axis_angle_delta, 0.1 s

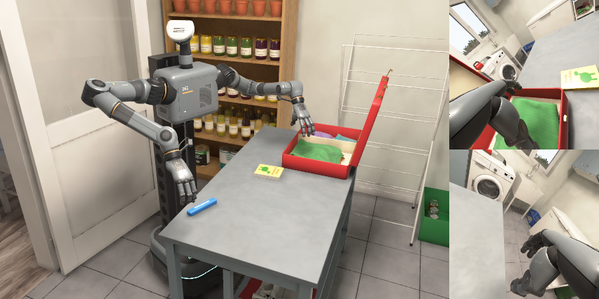R 563 -384 986, 0 0 -100, 98 -19 0, 57, tips 17 10 124, 27 83 125, 6 83 125, -16 83 121. L 428 410 967, 1 -1 -100, -93 37 -1, 96, tips 17 29 113, 31 -122 113, 6 -125 113, -20 -123 111. Base. Camera 1565 -1035 1748, -69 58 -44, 65 76 -2

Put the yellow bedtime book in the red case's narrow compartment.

right position: 0.0 0.0 0.0; gripper: 5.7; thumb: 0.0 0.0 0.0; index: 0.0 0.0 0.0; middle: 0.0 0.0 0.0; ring: 0.0 0.0 0.0
left position: 0.1 -4.5 -0.4; rotation: 0.00 0.00 -1.00 9.0; thumb: 0.0 -0.5 0.3; index: 0.0 0.4 0.2; middle: 0.0 0.1 0.0; ring: 0.0 0.2 0.1
base: 0.0 0.0 0.0
